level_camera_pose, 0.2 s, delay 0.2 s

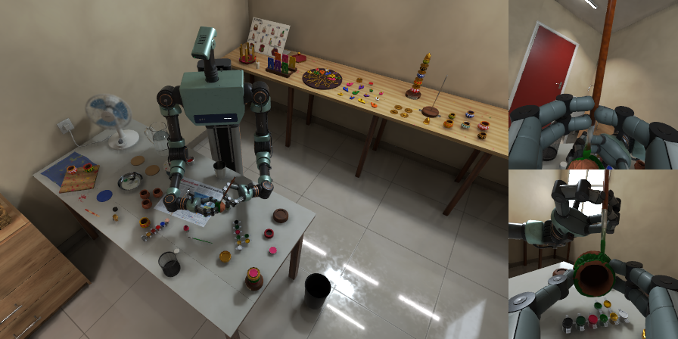R -227 1193 898, 99 -4 -15, -15 -23 -96, 37, tips 0 -27 145, 12 26 146, -12 27 146. L -181 1097 888, -83 -36 -42, -35 -24 91, 1, tips 0 10 129, 12 -7 130, -12 -9 131. Base. Camera 1377, -3 72 69, 100 3 0
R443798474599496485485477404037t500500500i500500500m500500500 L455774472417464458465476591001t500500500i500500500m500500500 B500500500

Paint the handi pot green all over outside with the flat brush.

R443798474599495486491557418022t500515495i500489497m500488497 L455774473416462460466479592000t500484488i500516490m500513491
